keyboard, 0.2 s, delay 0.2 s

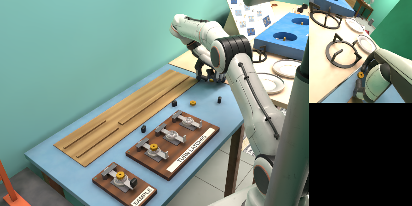R 222 738 1200, 0 100 0, 96 0 -28, 17, tips 24 39 155, 24 93 156, 9 61 105, -14 58 93, -30 56 85. Base. Camera 736, -2 57 82, 100 4 0

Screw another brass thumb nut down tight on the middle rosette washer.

> x10 thumb 0 9 -1 index 0 -5 0
